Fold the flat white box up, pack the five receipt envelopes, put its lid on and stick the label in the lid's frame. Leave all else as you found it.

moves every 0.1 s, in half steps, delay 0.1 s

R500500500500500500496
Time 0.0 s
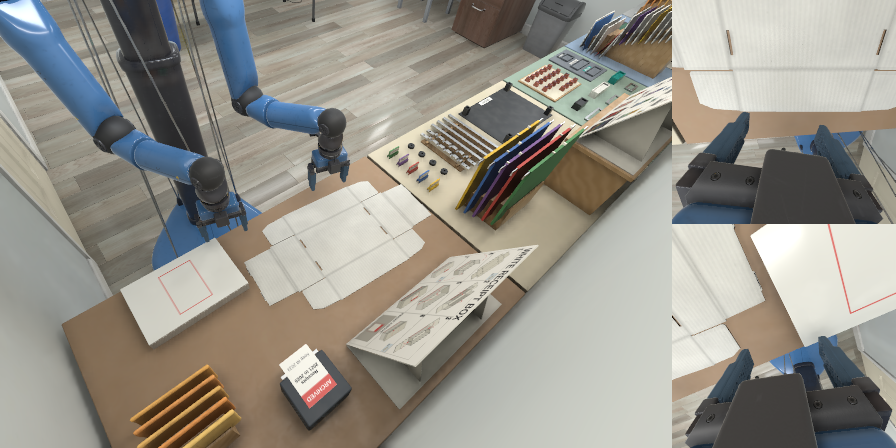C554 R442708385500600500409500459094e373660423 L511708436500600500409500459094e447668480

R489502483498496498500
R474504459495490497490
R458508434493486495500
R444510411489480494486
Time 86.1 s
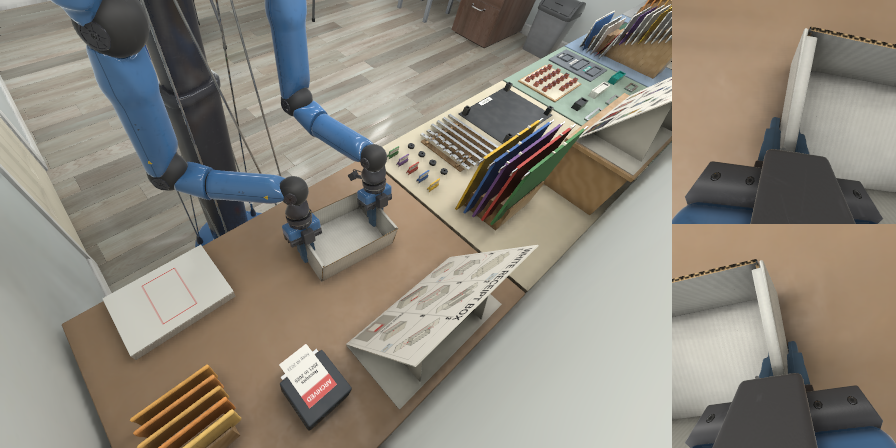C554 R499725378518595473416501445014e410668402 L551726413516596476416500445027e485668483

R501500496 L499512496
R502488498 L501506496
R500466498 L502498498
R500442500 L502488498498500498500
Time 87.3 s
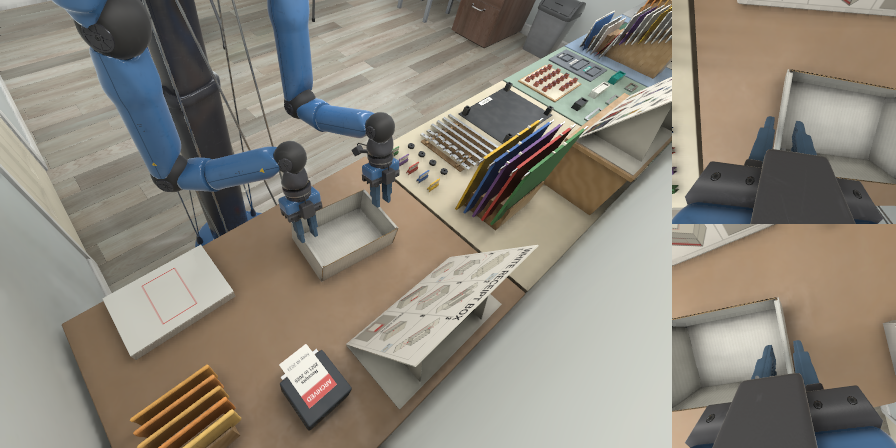C554 R499698378519594471416500445028e412668401 L551698413516595474416500446028e487668481

hold
hold
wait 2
R498500500
R496500501 L498500500
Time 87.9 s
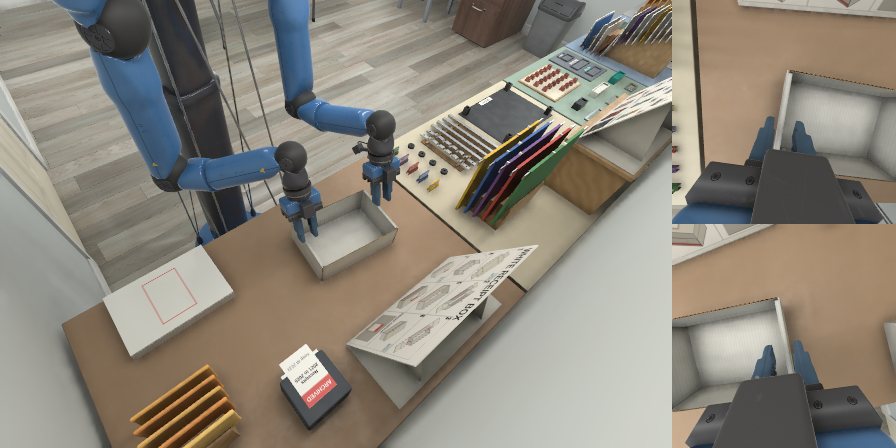C554 R499698378519594471416500445028e412668401 L551698413516595474416500446028e487668481

hold
hold
hold
B499500497
B491503486
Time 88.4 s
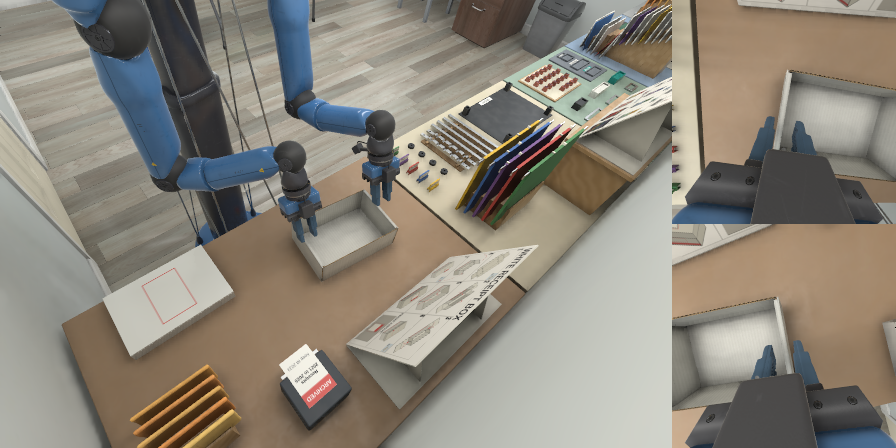C554 R499698378519594471416500445028e411668402 L551698413516595474416500446028e487668481

R498500500 B480507471
B473509462
B475508464
B484505478
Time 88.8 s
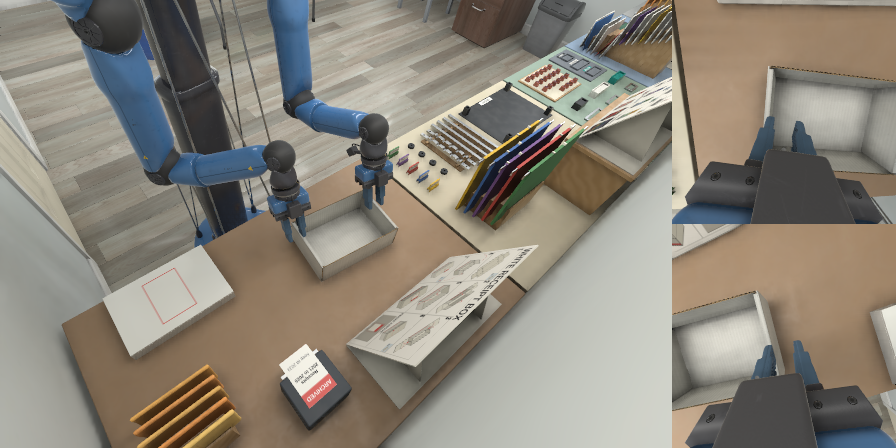C554 R486698379517594469412500453028e400668412 L541698409514595473411500454028e483668483

hold
hold
hold
hold
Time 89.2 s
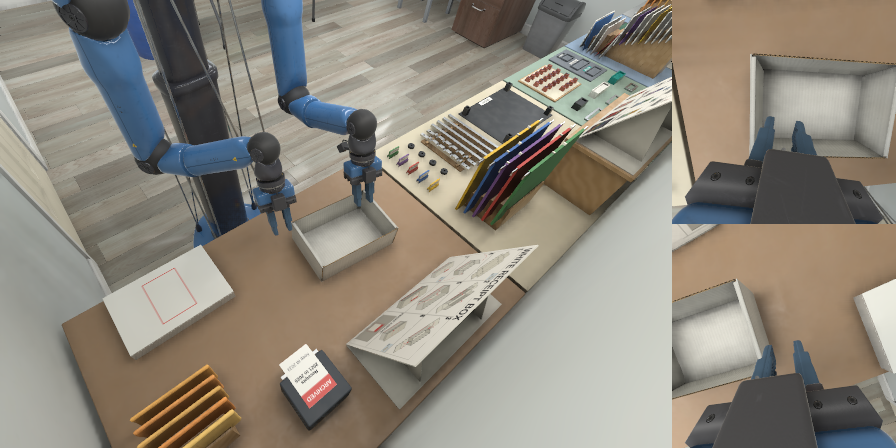C554 R483698380516594469411500455028e399668414 L538698409513595473410500456028e483668484

hold
hold
hold
hold
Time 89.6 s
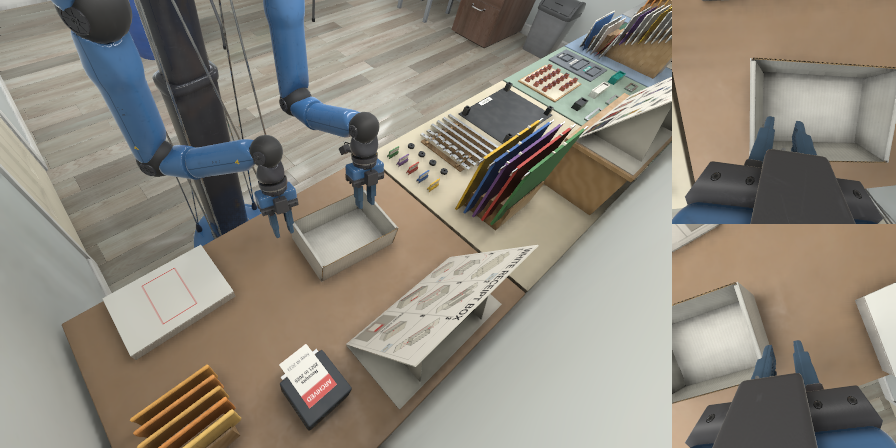C554 R482698381516594468411500455028e399668414 L538698409513595472410500456028e483668484

hold
R499500492500498502500 L506502501
R483498468501482506500 L520498525
R469496442501468510497 L540498551
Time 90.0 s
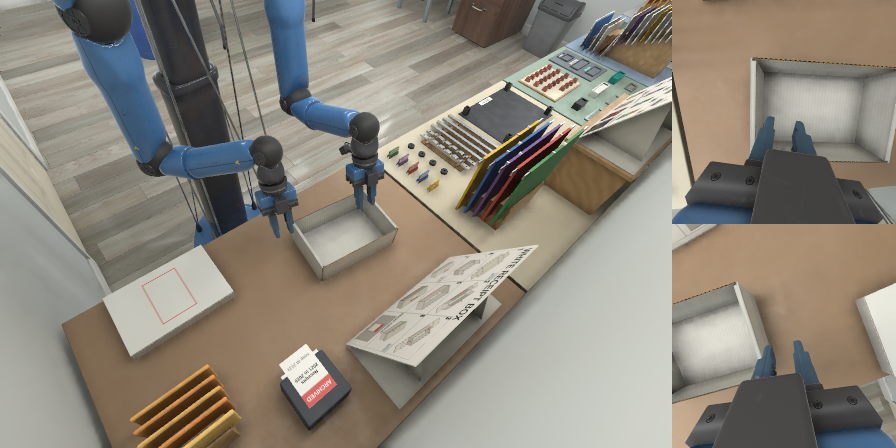C554 R482698379516594469412499453028e399668414 L539698410513595473410500456028e483668484

R466496432502464512500 L561500572
R470498436502466514500 L575500580
R475498439502468514500 L570500575
R472498435502468512500 L555502558
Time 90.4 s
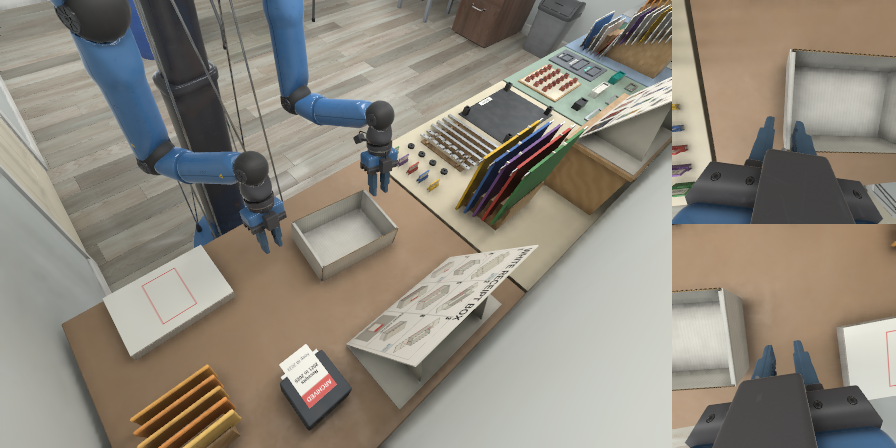C554 R476697367515596475426494433028e400668414 L551698423513595472410499456028e484668486

R459496413502456516500 L529500532
R447494391503444522497 L507498509
R442494379504438524500 L500498500
R441496375504436524500
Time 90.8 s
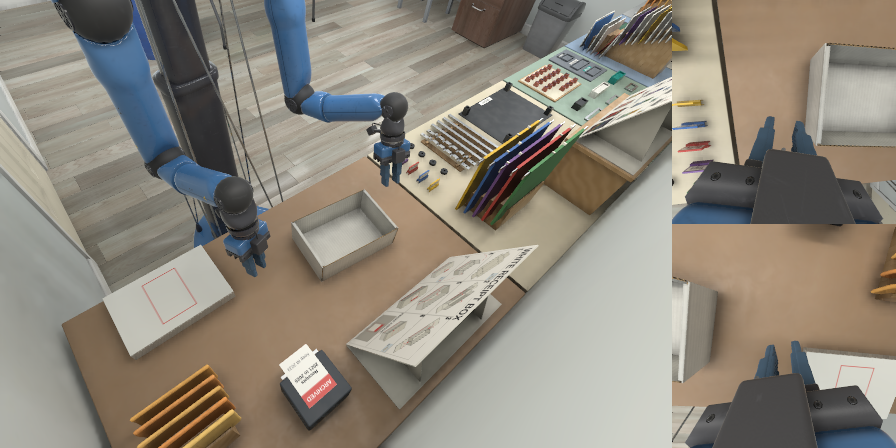C554 R466697345509598483458488410022e409668406 L559698431513595472410499456028e486668486

R441496375502436524500
R441494377502436524500
R441492377502436524500
R441492375502436524497
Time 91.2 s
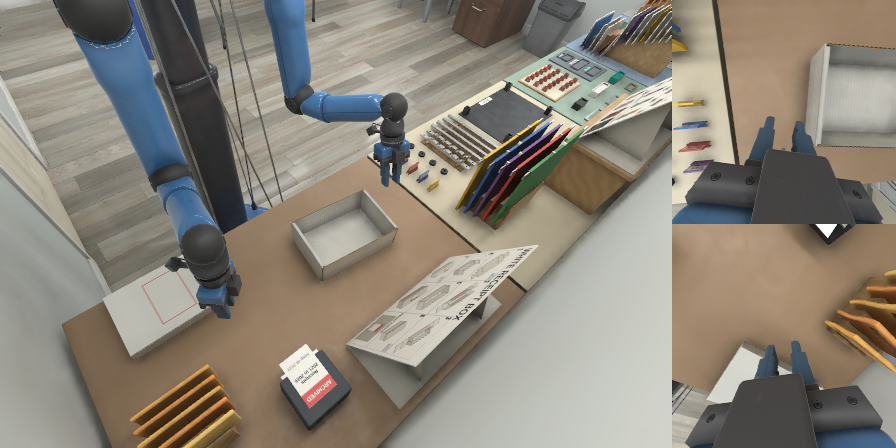C554 R453696317500599488507488401022e416664387 L559698431513595472410500456028e486668486

R441492375504436526500
R443492377504438524500
R452492392501446520500
R463494415500456516500
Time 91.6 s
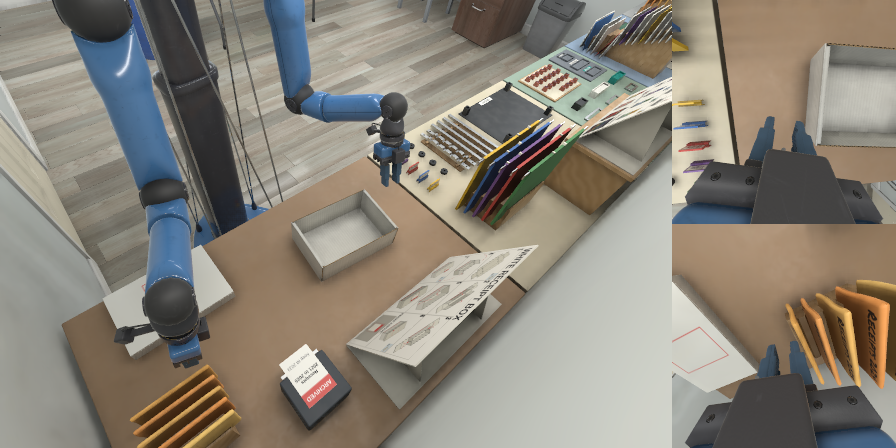C554 R440694291488599489553497415019e419655368 L559698431513595472410500456028e486668486

R479496455499476510500
R494496487
R502498500
hold
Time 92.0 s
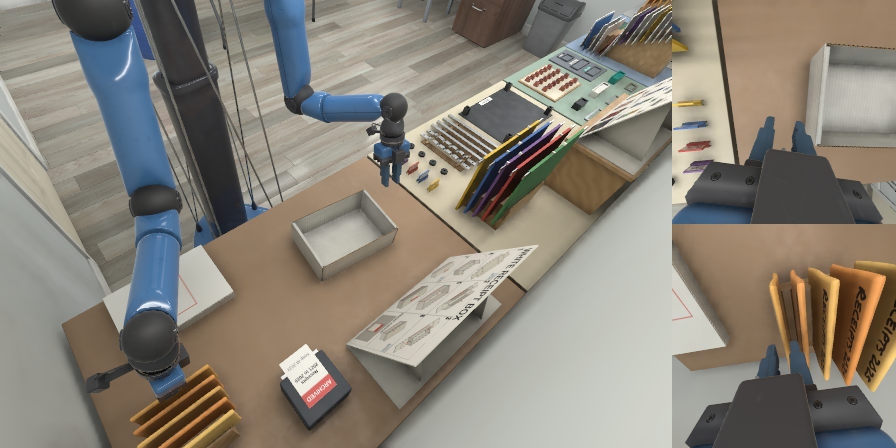C554 R436694282484598487565501424019e420652364 L559698431513595473410500456028e486668486

hold
hold
R500500502
hold
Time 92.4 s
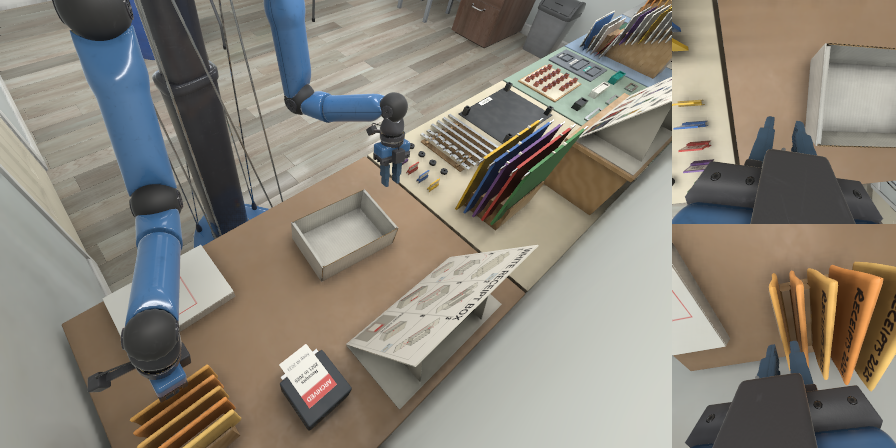C554 R436694282484598487565500424019e420652364 L559698431513595473410500456028e486668486

L498498502
hold
R500500500500498500500
hold
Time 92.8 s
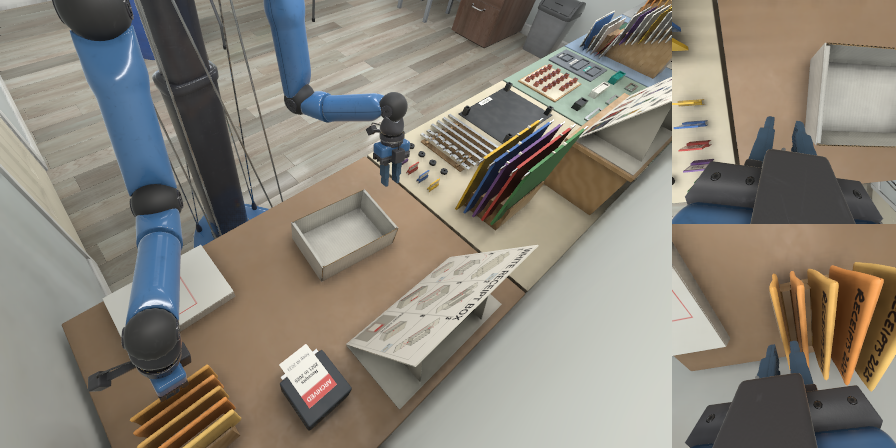C554 R436694282484598487565500424019e420652364 L558698431513595472410500456028e486668486

R500510498500500500500
R499532494 L500500500
R499546494
R499550496
